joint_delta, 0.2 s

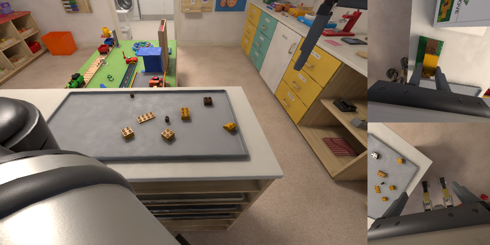R joints 125 10 -95 80 -56 97 -109, 403 8 317, 0 0 -100, 0 -100 0, 110. L joints 81 141 -88 71 -82 89 -121, -89 702 132, 0 0 -100, 78 63 0, 30. Torso joints 355. Base. Head 40 46. Camera 102 52 429, 53 45 -72, 64 -76 0

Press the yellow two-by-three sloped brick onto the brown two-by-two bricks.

L504501494502499495502471 E499500
